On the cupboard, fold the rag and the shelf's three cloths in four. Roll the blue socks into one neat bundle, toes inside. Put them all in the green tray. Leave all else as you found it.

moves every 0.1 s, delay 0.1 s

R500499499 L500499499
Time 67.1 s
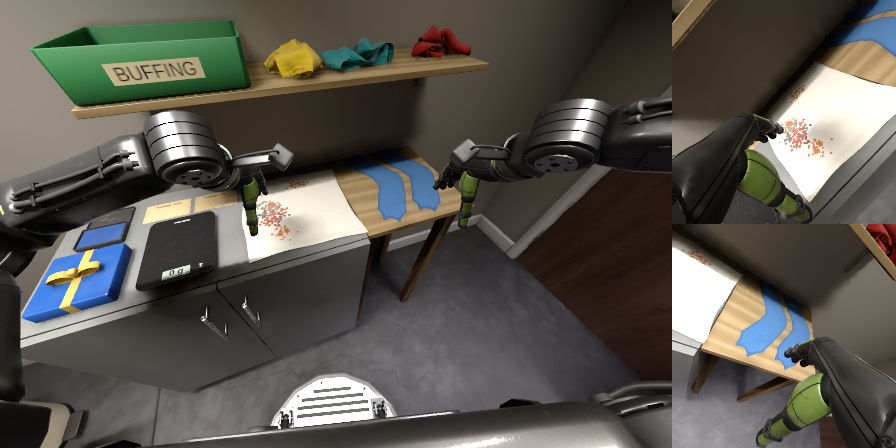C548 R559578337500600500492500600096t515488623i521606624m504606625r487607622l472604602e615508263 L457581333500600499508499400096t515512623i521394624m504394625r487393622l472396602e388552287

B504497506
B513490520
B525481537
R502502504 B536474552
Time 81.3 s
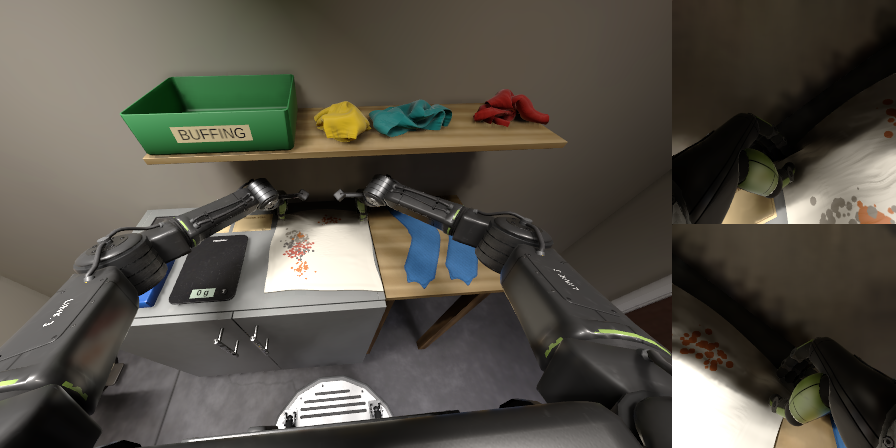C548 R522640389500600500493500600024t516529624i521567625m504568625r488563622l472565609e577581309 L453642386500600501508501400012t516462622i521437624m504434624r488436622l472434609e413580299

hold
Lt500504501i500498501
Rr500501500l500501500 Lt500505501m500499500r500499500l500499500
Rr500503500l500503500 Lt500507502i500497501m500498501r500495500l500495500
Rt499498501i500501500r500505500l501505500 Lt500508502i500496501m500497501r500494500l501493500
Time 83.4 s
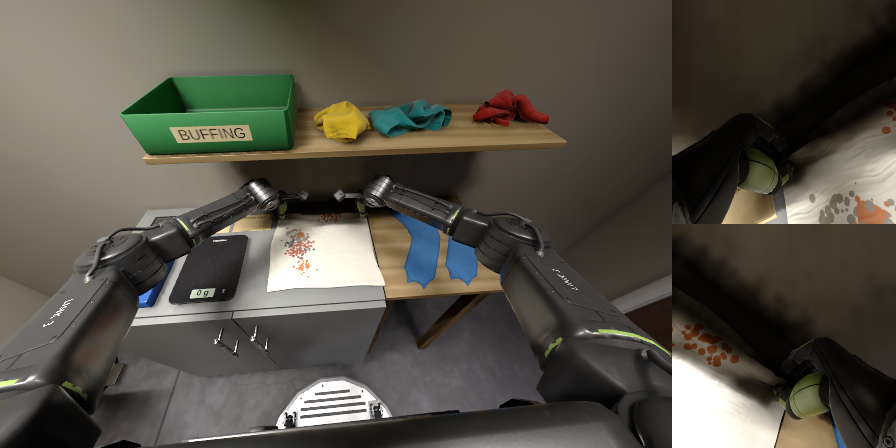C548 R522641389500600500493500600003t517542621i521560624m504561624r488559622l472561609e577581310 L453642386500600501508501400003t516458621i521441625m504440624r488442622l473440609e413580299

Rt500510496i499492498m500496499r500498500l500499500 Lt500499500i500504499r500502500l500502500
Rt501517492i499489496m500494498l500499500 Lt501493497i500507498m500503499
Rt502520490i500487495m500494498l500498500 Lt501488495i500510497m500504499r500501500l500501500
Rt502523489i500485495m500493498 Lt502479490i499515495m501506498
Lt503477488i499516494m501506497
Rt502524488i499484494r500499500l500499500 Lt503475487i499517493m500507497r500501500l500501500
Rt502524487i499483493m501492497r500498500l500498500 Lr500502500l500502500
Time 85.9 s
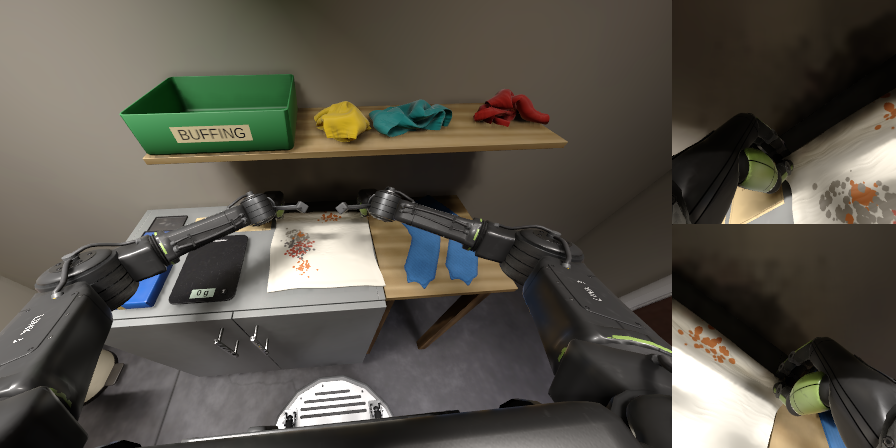C548 R523633383499598521492479598000t517544622i522560626m505557625r488553622l472555609e589583303 L453635380498598521508521403000t515456622i518442625m504445624r488448622l472446609e402582292

R501488485507500501500m500490496 L501488484506500500500
R501487484507500500500e511499494 L501488483506500501500r500501500
R501488482506500500500t503527486 L501488482507500501500e490500492
R502488481506500501500l500499500 L501489481507500500500e490500491
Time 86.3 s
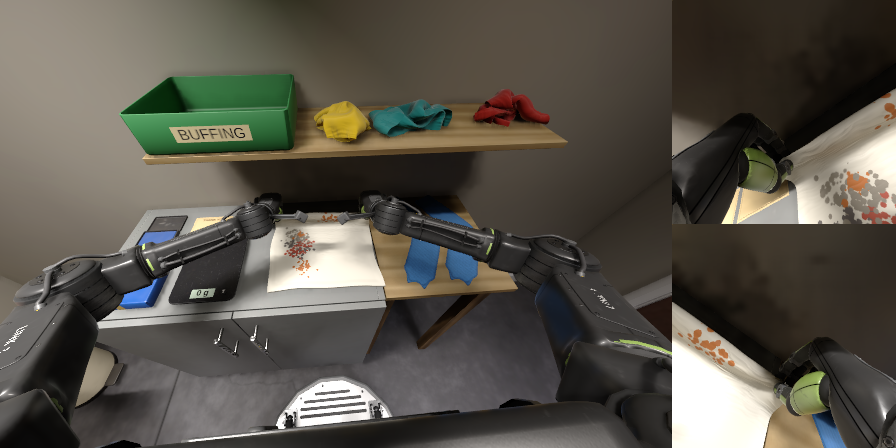C548 R523628377498594533492467594000t516544622i520560626m504557625r488553622l472555609e594584300 L454630373497595532508532406000t515456621i518442625m504445624r488448622l472446609e397583287

R502489480506500501500m501490495r500499500 L502489480506500500500
R501489480506500501500i500478491 L502490479505500501500
R501491480505500500500t503527485 L501491480505500501500
R501492479505500500500 L501493480505500500500i502520492
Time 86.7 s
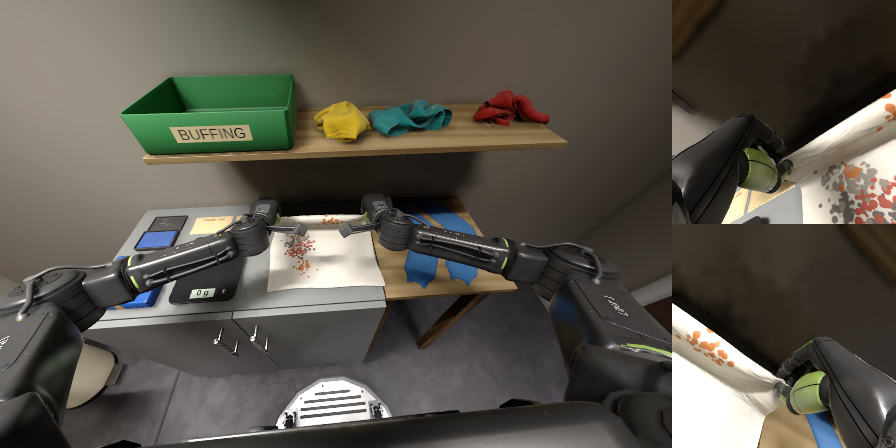C548 R523624370497591541493459591000t517545622i521561626m504557626r488552622l472554609e598585296 L454626367496591540508541409000t515456621i518442625m504445624r488449622l472446609e393584283

R502495480505500500500i494480492m501489495 L501495480505500500500
R502497481505500501500r500499500l500499500 L501497480505500500500l500501500
R501499481504500501500 L502499481505500500500e496504492
R501500481504500500500 L502501481505500501500e496504493
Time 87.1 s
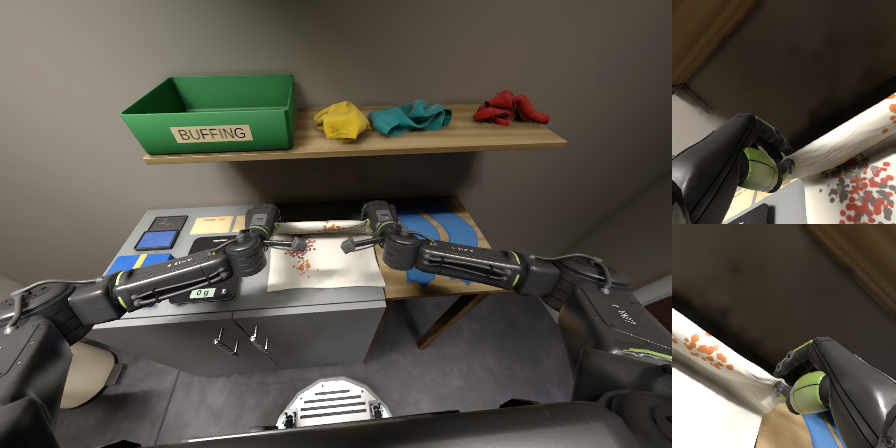C548 R524621361496587549493451587000t517545622i525559626m504556625r488551622l472553609e602587292 L455623357496587549507549413000t518456622i523442625m504445624r488449622l472446609e390586279

R501502481504500500500e505504493 L501502481505500501500e497506492
R501504481504500500500e505504492 L501505480504500500500e497507491
R501504481504500501500e504506491 L501505481504500500500
R501505481504500501500i495479491e504507490 L502506481504500501500
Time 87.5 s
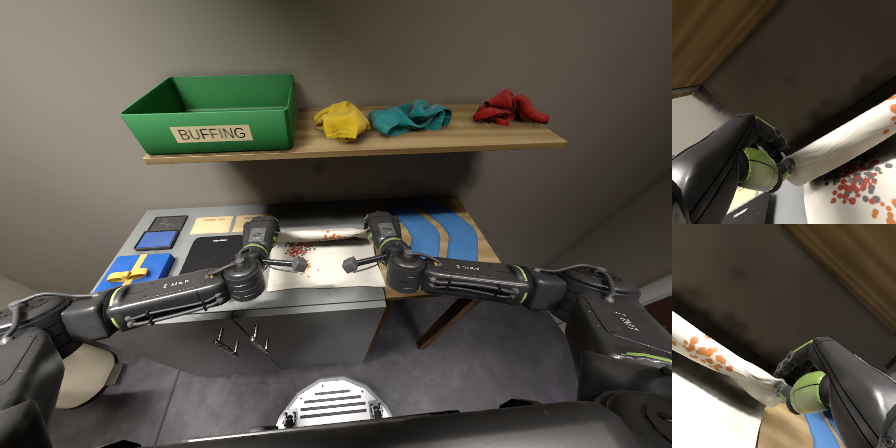C548 R525622353496584554493445584000t517545622i524559626m504556625r488551621l472553609e604589288 L455624349495584555507555417000t518456622i523442626m504445624r488449622l472447609e388588275

R502506481504500500500e503507491 L502506482503500501500
R502507482503500500500 L501506482503500500500
R501507484503500500500 L501507484503500500500
R501507486 L501507485502500500500
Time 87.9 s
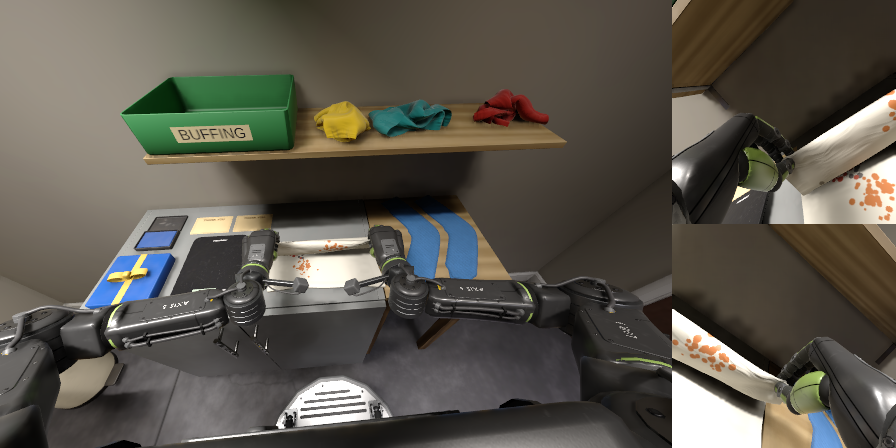C548 R525625345495581559493441580000t516546622i517561626m504556625r488551621l472553609e605593284 L456627342495581559507559420000t518456622i523442626m504445624r488449622l472447609e388592271

R501508486502500500500 L501509486502500500500
R501509487 L501510487
R501512488501500500500 L501512488502500500500
R501513488501500500500 L501513488
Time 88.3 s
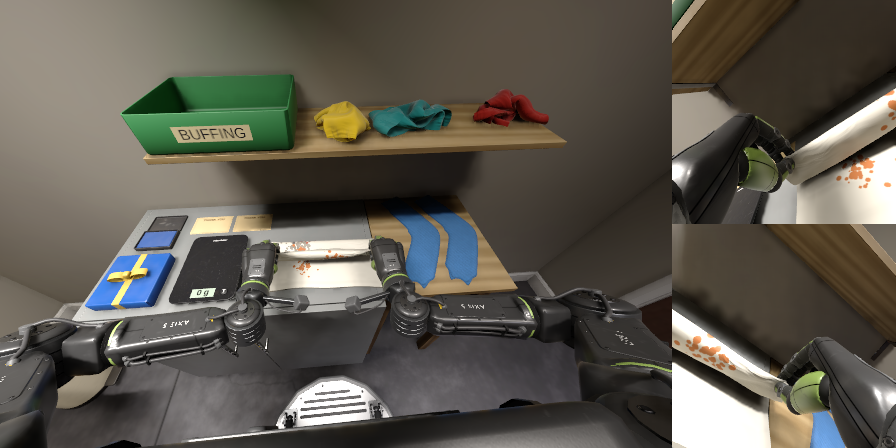C548 R525628340495579562493438578000t516546622i517561626m504556625r488551621l472553609e605596281 L456630336495579561507562422000t518456621i523442626m504445624r488449622l472447609e388595268

R501512489502500501500 L501513488501500500500
R501511491 L501511490501500500500
R501509493 L500509493
R501506495e499501500 L500505495
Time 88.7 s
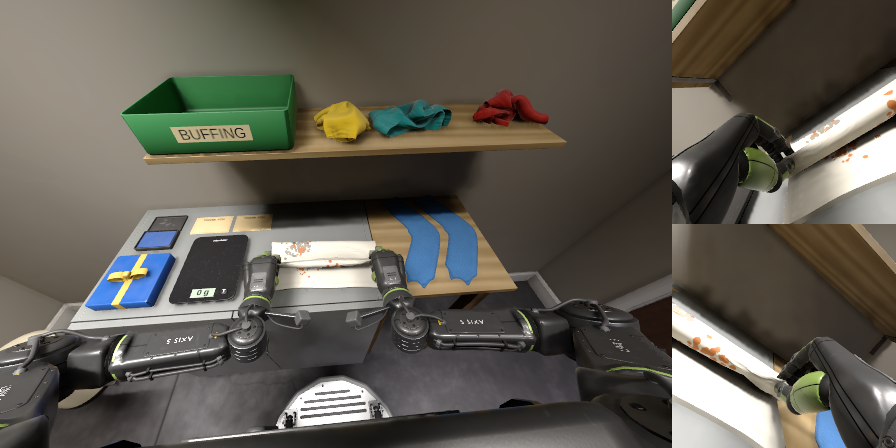C548 R526634335495577563494437577000t516546622i517561626m504556625r488551621l472553609e605599278 L457636331495577563507563423000t518455621i523442626m504445624r488449622l472447609e388598264

R500502497 L500502497
hold
R500499499
hold
L500499499t502475487
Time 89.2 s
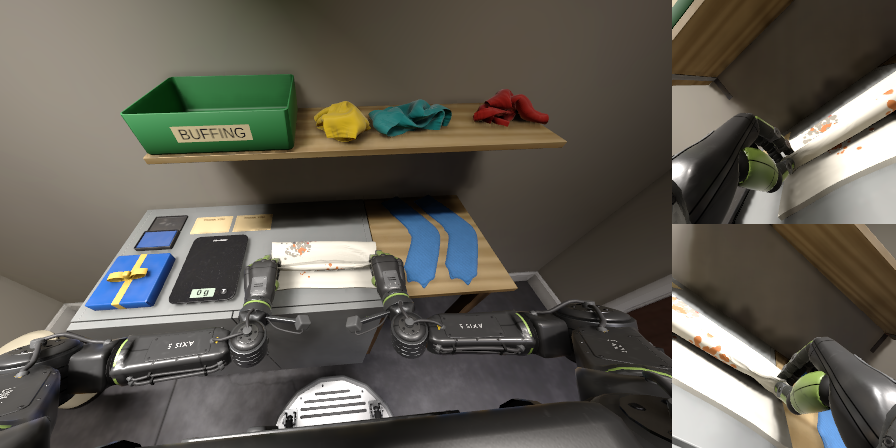C548 R526636334495577563494437577000t516546622i517561626m504556625r488551621l472553609e605599278 L457638330495577563507563423000t518455621i523442626m504445624r488449622l472447609e388599264

Rt502518491i503481493m501493496r500502500l500502500 Lt501482492i497516494m500505498r500499500l500498500e500498503
Rt500501499i503492497m500500499r499507500l500507500 Lt498498500i498505498m500499500r500494500l500494500
R501498499t499489502i502499499m500504500r500508500l501507500 L501498499t498510502i498499499m500495500r500492500l500492500
R500497499t497486503i501501499m500506500r500509500l500508500 L501497498t498513503i499497500m500493501r500492500l499492500
R500497498t497485502i501504499m500507500r500507500l500507500 L501497497t498515502i499495500m500492501r500493500l500493500
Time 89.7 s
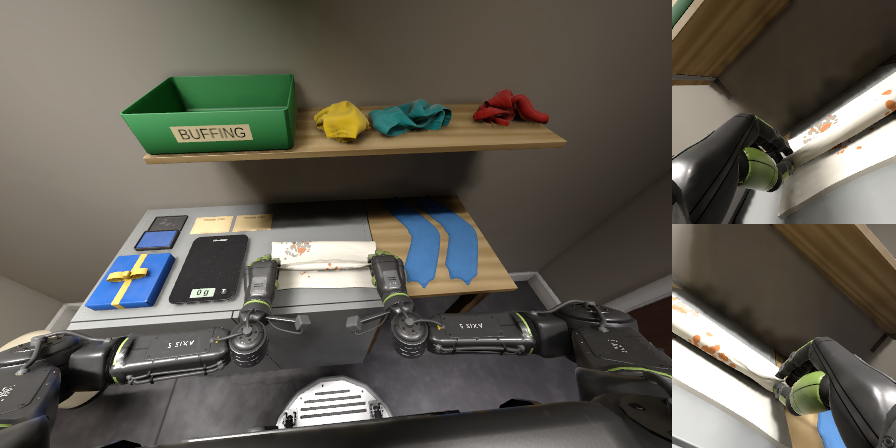C548 R526636334495577563494437577001t517542622i521560626m504557625r487557621l472558609e605599278 L457638330494578563507563423001t516458623i521441626m504443625r488443622l472441609e388598264

R500497498t498490501i500505500m500506500r500506500l500507500 L500497497i500494500r500494500l501494500
Rt500495500i500505500m500504500r500505500l500506500 L500497498t500505500i500495500m500496500r500494500l501495500
R500497499t500496500i500505500m500505500r500506500l500506500 L501497498t501503500i500496500m500496500r500495500l500495500
R500497498i500504500r500505500l500505500 L501497498t501503500i500496500m500496500r500495500l500495500
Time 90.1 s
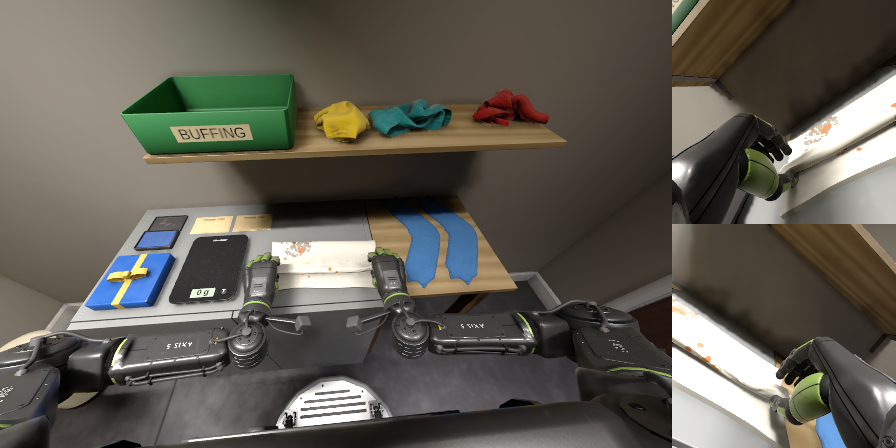C548 R526635334495577563494437577022t514527625i521565625m504565625r488565621l472567609e606599278 L457637330494578563507563423023t514472625i521435625m504435626r488435622l473433609e388598264

Rt500496500i500505500m500505500r500505500l500505500 L501497498501500500500t500504500i500496500m500495500r500495500l500495500
R500498499t500496500i500504500m500504500r500504500l500504500 L500498498t500505500i500495500m500495500r500495500l500495500
R500498499 L500499498m500497500l500497500
hold
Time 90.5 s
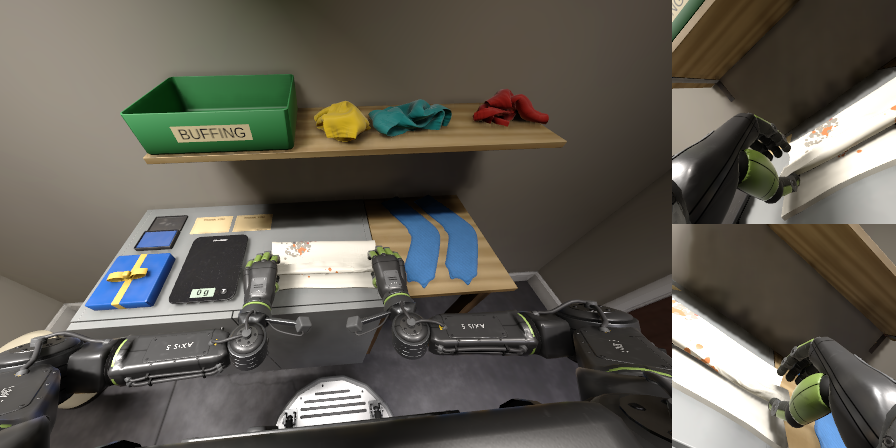C548 R526634334495577563494437577032t514523624i521571625m504571625r488572621l472574609e606598277 L457636329494577564507564423032t515477625i521429625m504429626r488428622l472427609e388598264

hold
L500499499
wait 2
R500498500498500499500 L500498500497500500500
R499497501495500499500t501496500i500503500m500503500r500503500l500503500 L501497502494500500500t500503500i500497500m500497500r500497500l500497500
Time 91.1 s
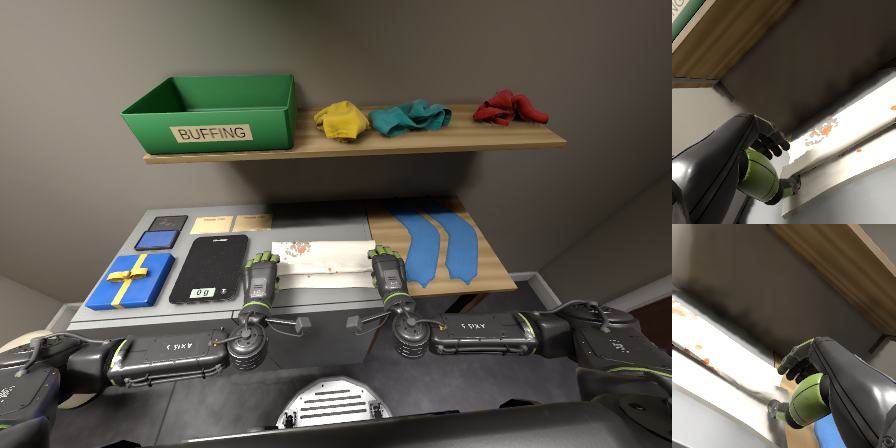C548 R526634334495577563494437577035t514522624i521572625m504572625r488573621l472575609e606598277 L457636329494577564507564423036t515479625i521427625m504428626r488427622l472425609e388598264

R498496503491500499500 L501496504490500499500
R498496504487500499500 L502495505487500499500
R498495505485500499500t500499500 L502495506485500499500
R497495505484500498500t500497500i500504500m500503500r500503500l500504500 L502495506483500499500t500504500i500497500m500497500r500497500l500496500e500486516
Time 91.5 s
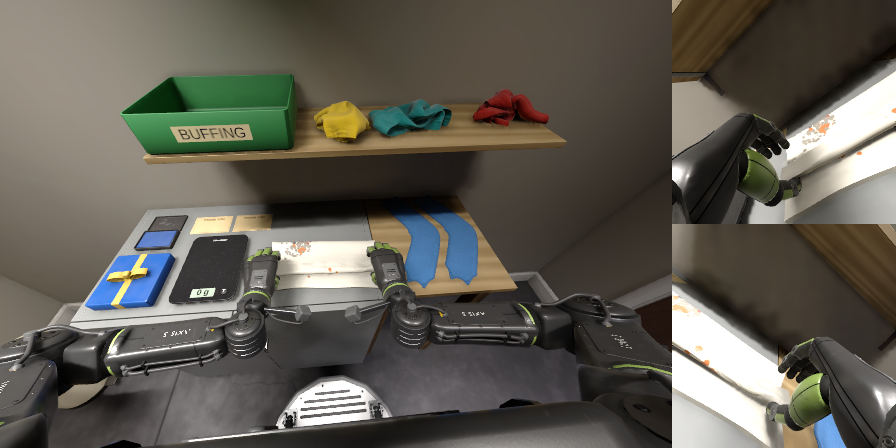C548 R525633335496585552493448585041t515518624i521575625m504575625r488576621l472577609e605596280 L458635330495585552507552415041t515481625i521425625m504425626r488424622l472423609e388596267

R497495505484500498500 L503495506483501498500e501485516
R497496504485500499500 L503496505484500498500e502488514
R498498503486500499500r500501500 L502498504486500499500t500501500e503491513
R498500503486500498500t500497500i500503500m500503500r500503500l500502500 L502500504487500499500t500503500i500497500m500497500r500497500l500498500e503492512
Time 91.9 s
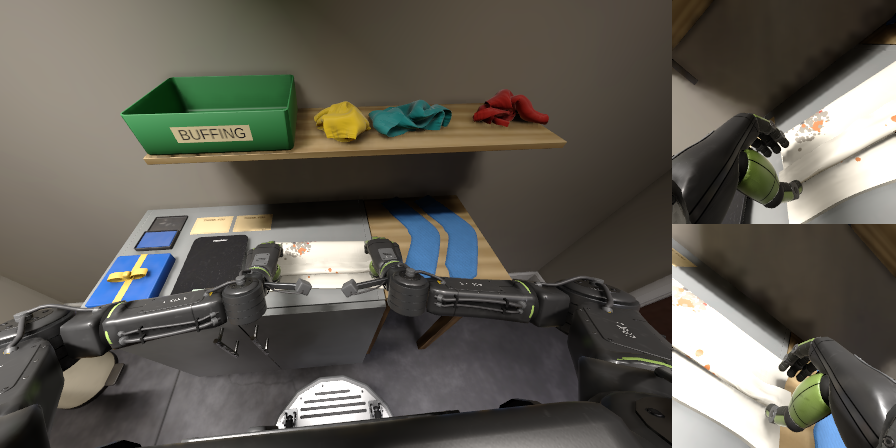C548 R524633336498595530492470595047t515516624i521578625m504578625r487578621l472581609e604592286 L459635332498596529508529405048t515485625i521422625m504422626r488421622l472419609e389591273

R498501503486500498500 L502501504486500499500
R497502503486500499500 L502502504486500499500l500498500
R497503503487500499500e493493511 L502503504486500499500
R498503503487500499500 L502503504487500499500
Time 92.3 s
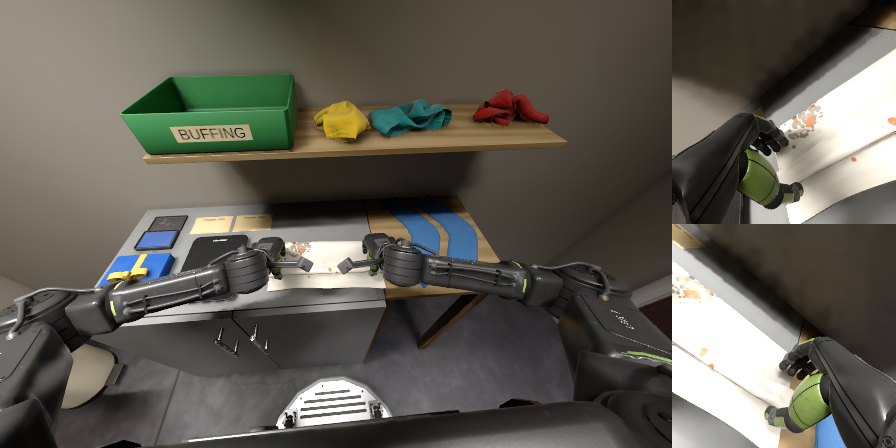C548 R523633337500600509492491599052t515513624i521581625m504581625r487581621l472583609e601589291 L460635333499600508508508401053t515487625i521419625m504419626r488419622l472417609e390588278

R498503502488500499500 L502502503489500499500
R498503502491500499500t500496500i500504500m500504500r500504500l501502500 L502502502491500499500t500504500i500496500m500496500r500496500l501498500
R499502501494500499500 L501502501493500499500
R499501500496500500500l501502500 L501501501495500500500l500498500
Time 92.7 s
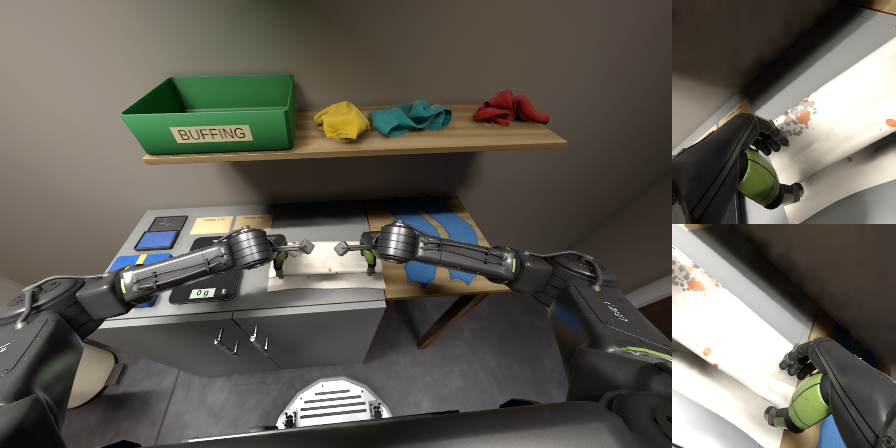C548 R522635337501600492492508599053t515513624i521581625m504581625r487581621l472583609e598587295 L461637334501600492508492401054t515488625i521419625m504419626r488418622l472416609e393586282

R500500500498500500500l500503500 Ll500498500
hold
R500499499
hold
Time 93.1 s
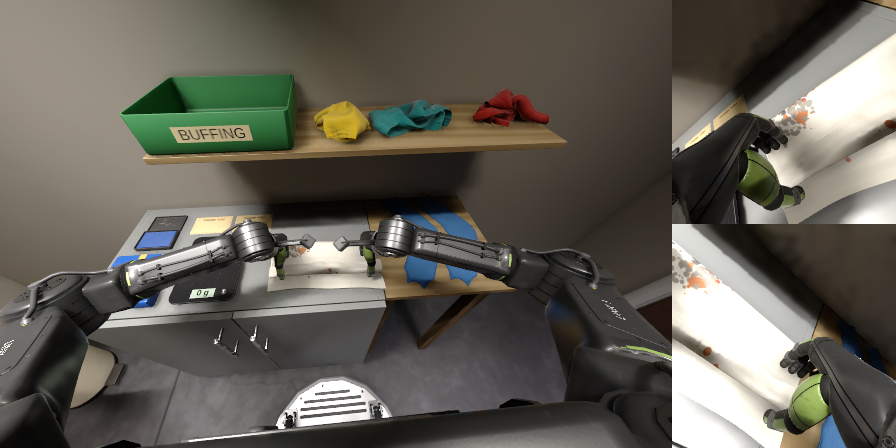C548 R522636338501599487492513599060t515509625i521585625m504584625r487585621l473588609e597587295 L461638334501599486508486401061t515491625i521415625m504416626r488415622l473413609e394586283

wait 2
L500500499
hold
L500500499
R500500499
L500500499
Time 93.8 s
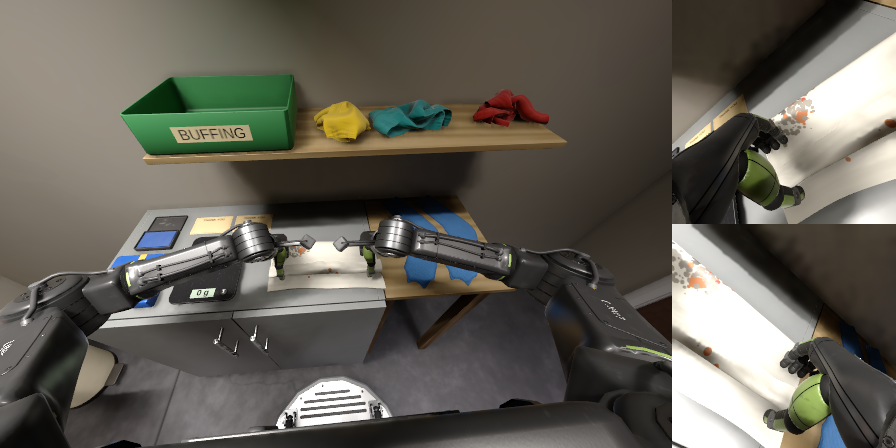C548 R522636338501599487492513599060t515509625i521585625m504584625r487585621l473588609e597587296 L461638334501599486508486401061t515491625i521415625m504416626r488415622l473413609e394586283

hold
hold
L500500499
R500500499
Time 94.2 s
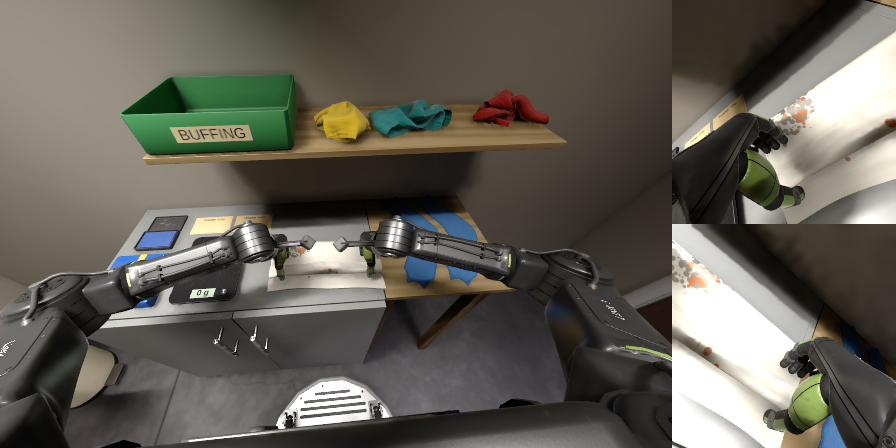C548 R522636338501599487492513599060t515509625i521585625m504584625r487585621l473588609e597588295 L461638334501599486508486401061t515491625i521415625m504415626r488415622l473413609e394586283

hold
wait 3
R500500499 L500500499
L500501499
R500501499
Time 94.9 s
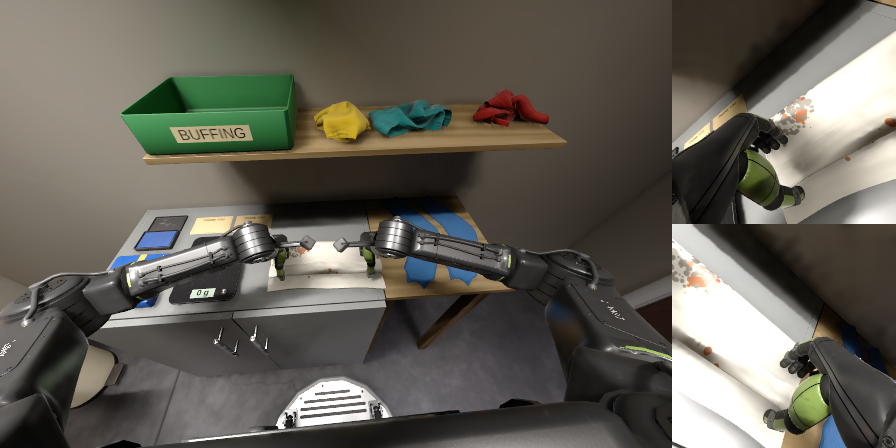C548 R522637338501599487492513599060t515509625i521585625m504584625r487585621l473588609e597588295 L461639334501599486508486401061t515491625i521415625m504415626r488415622l473413609e394586283

L500501499
R500498499 L500499499m501500500
hold
hold
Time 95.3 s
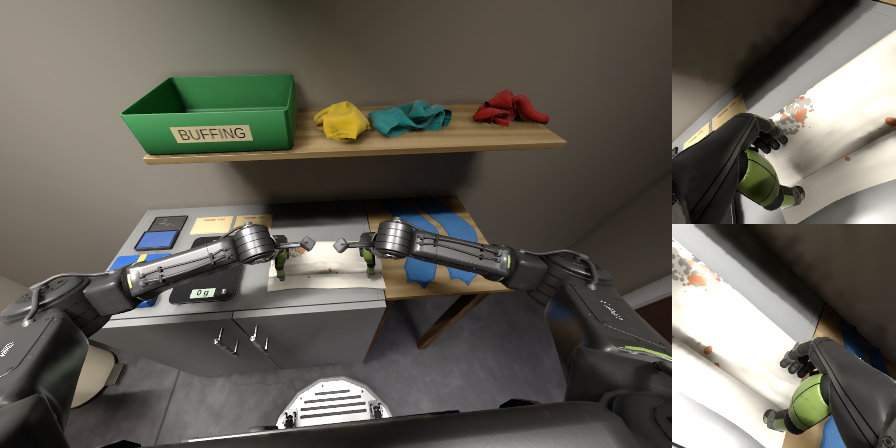C548 R522637337501599487492513599060t515509625i521585625m504584625r487585621l473588609e597588295 L461639334501599486508486401061t515491625i521415625m504415626r488415622l473413609e394587283

hold
Lm500499499
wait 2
R500499498 L500499498
R500499496 L500498496
R501499494 L500498494i501500500m500500501
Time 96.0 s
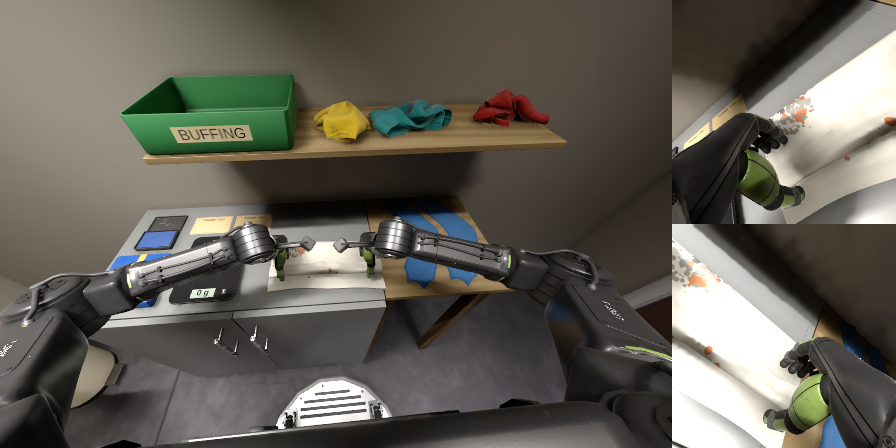C548 R522637337501599487492513599060t515509625i521585625m504584625r487585621l473588609e597588295 L461639334501599486508486401061t515491625i521415625m504415625r488415622l473413609e394586283

R501499493 L500498493
R500499492 L501499492
R500499490 L501499490i499500500
R501499488 L501499488
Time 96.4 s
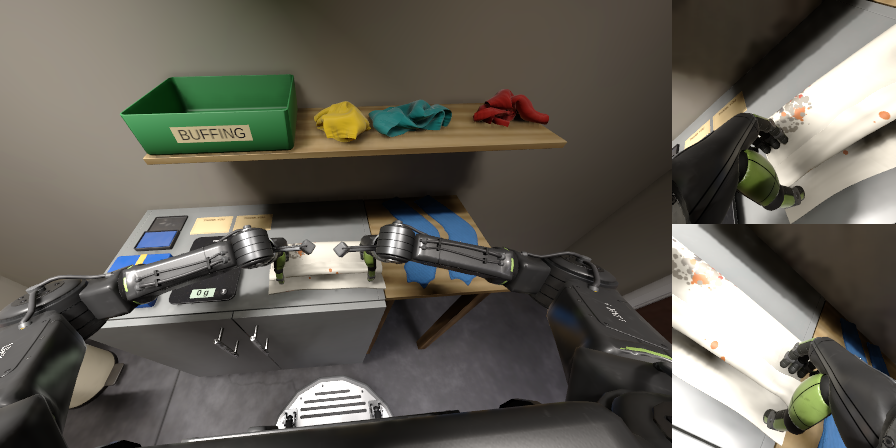C548 R522637334501599487492513599060t515509625i521585625m504584625r487585621l473588609e598588295 L461639331501599486508486401062t515491625i522415625m504415626r488415622l473413609e393587282

R501499487 L501500487
R501498487 L501500486
R502499487 L501499486
R501499487 L501499487
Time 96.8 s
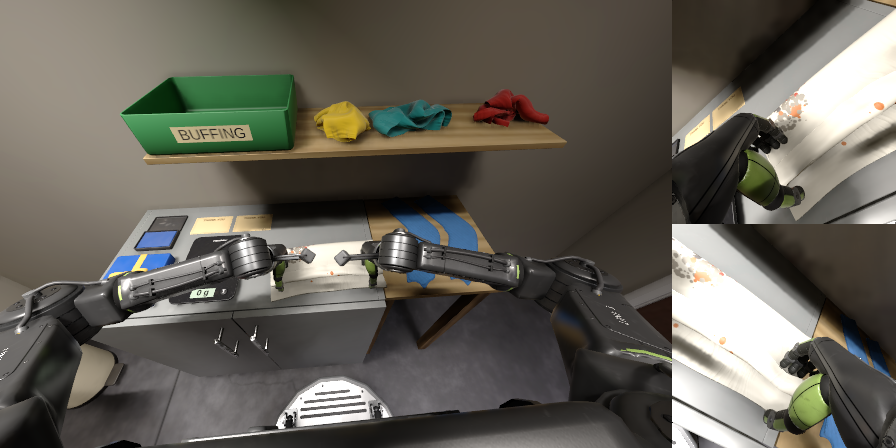C548 R523637329501599487492513599060t515509625i521585625m504584625r487585621l473588609e599589293 L462639326501599486508486401062t515491625i521415625m504415626r488415622l473413609e392588280

R501499489 L501499489
R501499492 L501499492
R500499494 L501499495
hold
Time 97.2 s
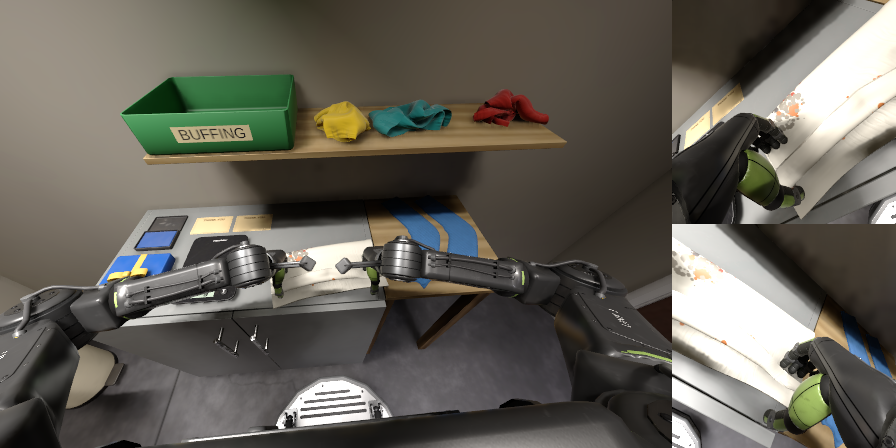C548 R523637325501599487492513599060t515509625i521585625m504584625r487585621l473588609e600590292 L462639322501599486508486401062t515491625i521415625m504415626r488415622l473413609e392588279

hold
L500499499
hold
hold
